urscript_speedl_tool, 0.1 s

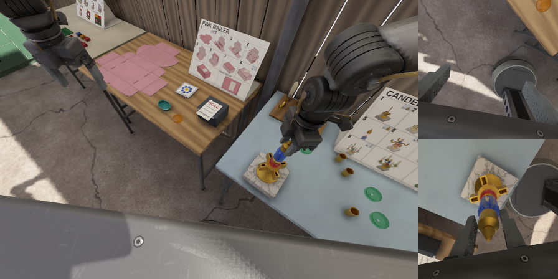R 235 442 260, 0 100 0, 4 0 -100, 35. L -366 321 402, 0 100 0, 99 0 -12, 110. Base. Camera 686, 0 84 54, 100 0 0

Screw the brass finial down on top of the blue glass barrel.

speedl(in_tool([0.000, 0.000, 0.000, 0.01, 0.00, -2.27]), a=5) # right
rq_move(174) # right
speedl(in_tool([0.000, 0.000, 0.000, 0.00, 0.00, 0.00]), a=5) # left
rq_move(0) # left
set_base([0.000, 0.000, 0.00])
